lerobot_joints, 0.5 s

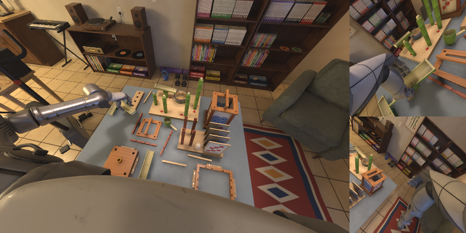R joints 9 93 29 128 96 -86 33, 472 -438 590, 0 0 -100, 99 17 0, 104, tips 9 -10 133, 25 112 135, 6 113 135, -11 113 131. L joints 14 74 -39 106 64 -35 5, 561 450 143, 1 1 -100, -88 48 0, 33, tips 14 -24 134, 25 -73 135, 7 -74 135, -11 -76 131. Torso joints 864. Base. Head 12 55. Camera 125 15 772, 56 12 -82, 21 -98 0
{"right_j1.pos": 8.5, "right_j2.pos": 93.1, "right_j3.pos": 29.5, "right_j4.pos": 127.7, "right_j5.pos": 96.2, "right_j6.pos": -86.0, "right_j7.pos": 33.3, "right_grip.pos": 100, "right_thumb_x.pos": 8.7, "right_thumb_y.pos": -10.1, "right_thumb_z.pos": 133.0, "right_index_x.pos": 24.9, "right_index_y.pos": 112.3, "right_index_z.pos": 134.9, "right_middle_x.pos": 6.5, "right_middle_y.pos": 112.7, "right_middle_z.pos": 135.3, "right_ring_x.pos": -11.4, "right_ring_y.pos": 113.2, "right_ring_z.pos": 131.3, "left_j1.pos": 14.4, "left_j2.pos": 73.8, "left_j3.pos": -38.9, "left_j4.pos": 106.3, "left_j5.pos": 63.8, "left_j6.pos": -34.6, "left_j7.pos": 4.6, "left_grip.pos": 32, "left_thumb_x.pos": 14.1, "left_thumb_y.pos": -23.5, "left_thumb_z.pos": 134.2, "left_index_x.pos": 25.3, "left_index_y.pos": -72.7, "left_index_z.pos": 135.3, "left_middle_x.pos": 6.8, "left_middle_y.pos": -73.6, "left_middle_z.pos": 135.4, "left_ring_x.pos": -11.3, "left_ring_y.pos": -75.6, "left_ring_z.pos": 130.9, "t1.pos": 863.9, "forward.pos": 0.0, "left.pos": 0.0, "turn_left.pos": 0.0, "pan.pos": 11.9, "tilt.pos": 55.0}

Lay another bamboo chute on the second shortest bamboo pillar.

{"right_j1.pos": 8.5, "right_j2.pos": 93.0, "right_j3.pos": 29.7, "right_j4.pos": 127.8, "right_j5.pos": 96.3, "right_j6.pos": -86.1, "right_j7.pos": 33.3, "right_grip.pos": 100, "right_thumb_x.pos": 8.8, "right_thumb_y.pos": -9.9, "right_thumb_z.pos": 133.1, "right_index_x.pos": 24.9, "right_index_y.pos": 112.2, "right_index_z.pos": 134.9, "right_middle_x.pos": 6.5, "right_middle_y.pos": 112.7, "right_middle_z.pos": 135.4, "right_ring_x.pos": -11.4, "right_ring_y.pos": 113.0, "right_ring_z.pos": 131.4, "left_j1.pos": 31.0, "left_j2.pos": 69.2, "left_j3.pos": -43.5, "left_j4.pos": 98.1, "left_j5.pos": 88.9, "left_j6.pos": -45.8, "left_j7.pos": -27.6, "left_grip.pos": 18, "left_thumb_x.pos": 16.7, "left_thumb_y.pos": -47.9, "left_thumb_z.pos": 127.7, "left_index_x.pos": 23.8, "left_index_y.pos": -59.5, "left_index_z.pos": 131.5, "left_middle_x.pos": 6.3, "left_middle_y.pos": -65.2, "left_middle_z.pos": 132.7, "left_ring_x.pos": -11.3, "left_ring_y.pos": -73.5, "left_ring_z.pos": 130.6, "t1.pos": 864.0, "forward.pos": 0.0, "left.pos": 0.0, "turn_left.pos": 0.0, "pan.pos": 12.0, "tilt.pos": 55.0}
